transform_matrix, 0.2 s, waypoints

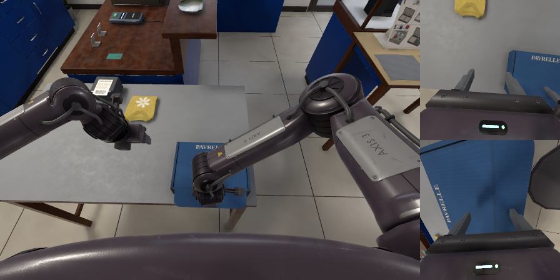R 369 1 97, 38 0 -92, -92 0 -38, 90. L 474 245 240, 35 0 -94, -1 -100 0, 71. Base. Head 0 57. Camera 125 2 791, 54 0 -84, 0 -100 0
right matrix: -0.004 -0.924 0.383 0.369 -1.000 0.003 -0.002 0.001 0.001 -0.383 -0.924 0.097; gripper: 0.090
left matrix: 0.938 -0.009 0.347 0.474 -0.009 -1.000 0.000 0.245 0.347 -0.003 -0.938 0.240; gripper: 0.071
base: 0.000 0.000 0.000
head: -0.001 1.000

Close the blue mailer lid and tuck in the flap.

right matrix: -0.005 -0.919 0.393 0.372 -1.000 0.004 -0.003 0.001 0.001 -0.393 -0.919 0.090
left matrix: 0.935 -0.014 0.354 0.474 -0.011 -1.000 -0.010 0.245 0.354 0.006 -0.935 0.240
head: -0.006 0.999
